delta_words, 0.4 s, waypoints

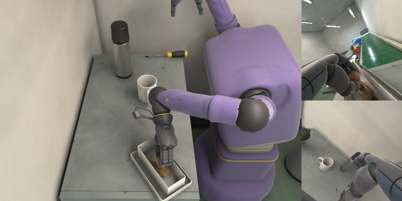R 131 470 873, 0 100 0, -100 0 1, 83, tips 17 -11 104, 26 92 107, 7 92 107. L 31 739 422, -9 92 -37, -38 31 87, 23, tips 17 -20 106, 26 -58 107, 7 -58 107. Camera 814, 0 74 68, 100 0 0

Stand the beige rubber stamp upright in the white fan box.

R right 0 tipaway 0 L right 0 open 22t501510500i500487500m500489500
